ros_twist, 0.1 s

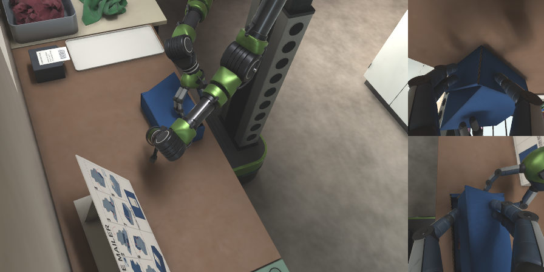R 372 265 135, 24 53 -81, 95 5 31, 53, tips 0 -36 145, 12 33 147, -12 36 147. L 464 314 64, -48 -35 -81, 65 -76 -5, 67, tips 0 43 146, 12 -41 147, -12 -41 147. Base. Camera 819 1026 1223, -34 -48 -81, -90 40 14

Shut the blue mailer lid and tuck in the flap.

right_twist: {linear: {x: -0.008, y: 0.000, z: -0.045}, angular: {x: -0.12, y: -0.18, z: -0.02}}
right_gripper: {position: 0.052}
right_thumb: {thumb_x: 0.000, thumb_y: -0.013, thumb_z: 0.001}
right_index: {index_x: 0.000, index_y: 0.000, index_z: 0.000}
right_middle: {middle_x: 0.000, middle_y: 0.000, middle_z: 0.000}
left_twist: {linear: {x: 0.000, y: 0.000, z: 0.000}, angular: {x: 0.00, y: 0.00, z: 0.00}}
left_gripper: {position: 0.065}
left_thumb: {thumb_x: 0.000, thumb_y: -0.015, thumb_z: 0.000}
left_index: {index_x: 0.000, index_y: 0.000, index_z: 0.000}
left_middle: {middle_x: 0.000, middle_y: 0.000, middle_z: 0.000}
cmd_vel: {linear: {x: 0.000, y: 0.000}, angular: {z: 0.00}}
